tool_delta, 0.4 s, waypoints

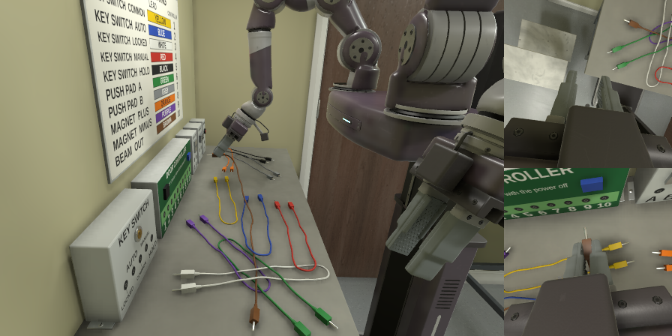R -97 293 895, -59 81 -7, -8 2 100, 11. L 183 194 260, -38 93 -2, -9 -2 100, 29. Base. Camera 419, 1 36 93, 100 -4 0

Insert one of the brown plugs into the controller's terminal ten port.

R519529519494500506489 L500500500 B500500500
